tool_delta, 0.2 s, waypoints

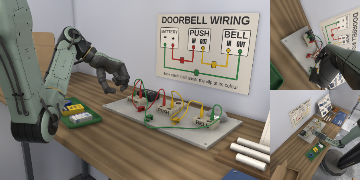R -59 272 875, 39 83 -40, 74 -3 67, 10, tips 22 36 128, 23 77 130, 8 52 89, -14 48 79. Camera 377, 0 29 96, 100 0 0

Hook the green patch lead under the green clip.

R466492535504510512499t500500500i500500500m500500500r500500500
